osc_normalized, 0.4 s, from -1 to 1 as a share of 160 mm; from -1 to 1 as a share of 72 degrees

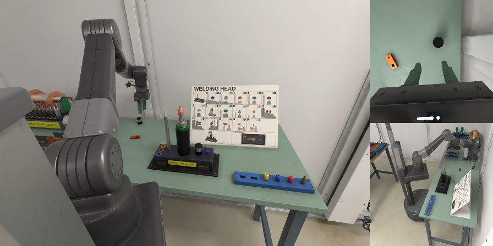R 747 -82 111, 6 13 -99, 90 -43 0, 46. Base. Camera -247 -154 504, 87 -16 -46, -22 -97 -6

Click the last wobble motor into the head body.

[0.246, 0.174, -0.156, -0.006, 0.003, 0.005, 0.16, 0.000, 0.000, 0.000]
